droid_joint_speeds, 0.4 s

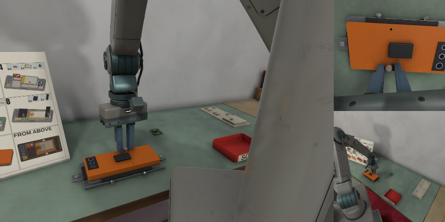R joints -88 34 -39 123 36 35 166, 291 344 42, 0 -1 -100, -60 80 -1, 17. Torso joints 481. Base. Camera -197 232 325, 94 1 -34, 3 -100 5

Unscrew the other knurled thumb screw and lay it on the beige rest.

[-0.01, 0.00, 0.00, 0.00, -0.01, 0.00, 0.01, 1.00, 0.000, 0.000, 0.000, 0.000]
